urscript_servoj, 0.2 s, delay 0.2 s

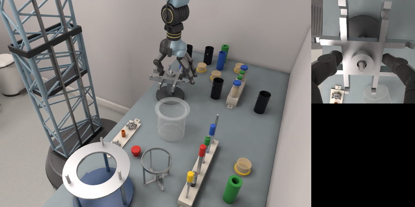R joints -16 69 5 118 34 -8 -29, 500 162 130, 0 0 -100, 97 23 0, 69, tips 0 -49 176, 30 102 173, 0 44 178, -30 102 173. Torso joints 907. Base. Camera 917 -676 746, -39 65 -65, 86 51 0
servoj([-0.2718, 1.1988, 0.0807, 2.0614, 0.5853, -0.1358, -0.5109])
rq_move(139)
set_thumb([0.000, -0.049, 0.176])
set_index([0.030, 0.102, 0.173])
set_middle([0.000, 0.044, 0.178])
set_ring([-0.030, 0.102, 0.173])
set_torso([0.907])
set_base([0.000, 0.000, 0.0000])

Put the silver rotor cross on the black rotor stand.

servoj([-0.2847, 1.1356, 0.0661, 2.1030, 0.5897, -0.1069, -0.5056])
rq_move(113)
set_thumb([0.000, -0.058, 0.176])
set_index([0.030, 0.113, 0.166])
set_middle([0.000, 0.055, 0.178])
set_ring([-0.030, 0.113, 0.166])
set_base([0.000, 0.000, 0.0001])
